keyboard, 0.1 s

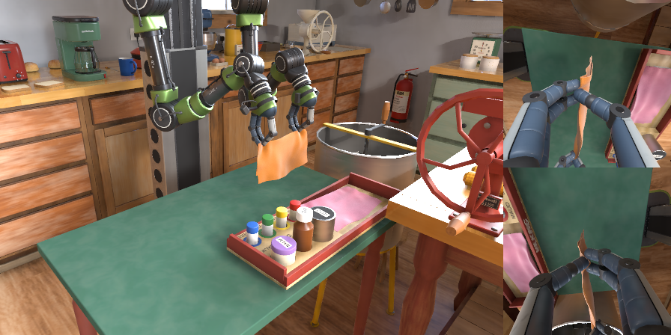R 42 410 1108, 0 100 0, -68 0 74, 0, tips 0 -6 141, 12 5 144, -12 5 143. L 179 409 1227, 0 100 -1, 72 0 -70, 0, tips 0 -10 139, 12 -18 146, -12 -17 146. Base. Camera 582, 1 41 91, 100 -2 0

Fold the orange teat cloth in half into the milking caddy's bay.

B 0 2 0.0
